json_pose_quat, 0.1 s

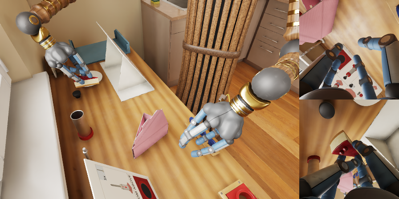R 584 -479 144, -20 38 -90, -46 78 43, 0, tips 0 27 161, 25 -1 188, -1 37 191, -26 0 188. L 707 99 124, 30 -50 -81, -71 44 -54, 70, tips 0 42 179, 27 -9 189, 0 -47 179, -32 -2 189. Base. Camera 1064 135 646, -64 -34 -69, -44 90 -4
{"right": {"position": [0.584, -0.479, 0.144], "rotation": [0.050, 0.254, -0.942, -0.214], "gripper": 0.000, "thumb": [0.000, 0.027, 0.161], "index": [0.025, -0.001, 0.188], "middle": [-0.001, 0.037, 0.191], "ring": [-0.026, 0.000, 0.188]}, "left": {"position": [0.707, 0.099, 0.124], "rotation": [0.024, -0.428, 0.850, -0.307], "gripper": 0.070, "thumb": [0.000, 0.042, 0.179], "index": [0.027, -0.009, 0.189], "middle": [0.000, -0.047, 0.179], "ring": [-0.032, -0.002, 0.189]}, "base": [0.000, 0.000, 0.000]}

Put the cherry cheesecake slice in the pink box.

{"right": {"position": [0.610, -0.440, 0.156], "rotation": [0.031, 0.184, -0.957, -0.222], "thumb": [0.000, 0.030, 0.159], "index": [0.014, -0.001, 0.184], "middle": [-0.001, 0.032, 0.190], "ring": [-0.013, 0.000, 0.184]}, "left": {"index": [0.027, -0.010, 0.189], "ring": [-0.032, -0.002, 0.190]}}
